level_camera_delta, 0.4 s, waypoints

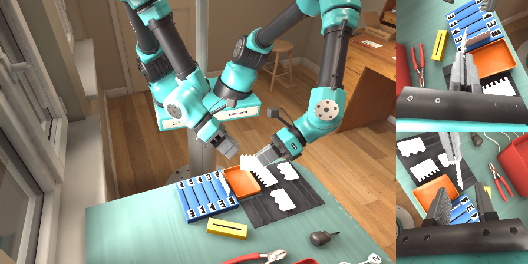R 91 494 513, 73 58 -37, -12 -42 -90, 40. L 180 516 497, -79 58 -19, 10 43 90, 2. Camera 676, 0 64 77, 100 1 0

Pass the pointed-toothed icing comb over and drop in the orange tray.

R529520492499496501500 L500500500500500500499
